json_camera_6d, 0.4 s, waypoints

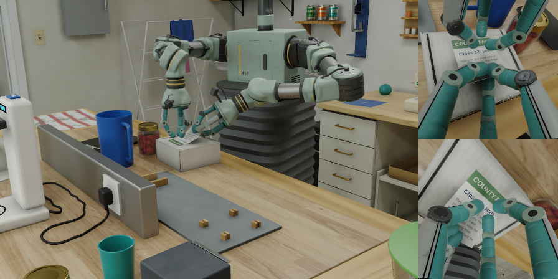R -102 -22 1553, 3 96 28, -75 -16 65, 14, tips 0 -15 146, 13 8 147, -13 7 147. L -41 -33 1574, -86 51 8, -43 -79 44, 0, tips 0 6 147, 6 -4 147, -8 -5 146. Base. Camera 508, -3 -96 -28
{"right": {"position": [-0.102, -0.022, 1.553], "rotation": [-0.666, 0.226, -0.711, -0.746, -0.165, 0.646], "gripper": 0.014, "thumb": [0.000, -0.015, 0.146], "index": [0.013, 0.008, 0.147], "middle": [-0.013, 0.007, 0.147]}, "left": {"position": [-0.041, -0.033, 1.574], "rotation": [-0.285, -0.345, -0.894, -0.428, -0.789, 0.441], "gripper": 0.000, "thumb": [0.000, 0.006, 0.147], "index": [0.006, -0.004, 0.147], "middle": [-0.008, -0.005, 0.146]}, "base": [0.000, 0.000, 0.000]}

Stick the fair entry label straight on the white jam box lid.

{"right": {"position": [-0.099, -0.001, 1.560], "rotation": [-0.667, 0.222, -0.711, -0.745, -0.164, 0.647], "gripper": 0.015, "thumb": [0.000, -0.016, 0.146], "index": [0.013, 0.008, 0.147], "middle": [-0.013, 0.008, 0.147]}, "left": {"position": [-0.041, -0.030, 1.575], "rotation": [-0.290, -0.333, -0.897, -0.434, -0.790, 0.433], "gripper": 0.000, "thumb": [0.000, 0.004, 0.146], "index": [0.003, -0.002, 0.146], "middle": [-0.006, -0.004, 0.145]}, "base": [0.000, 0.000, 0.000]}
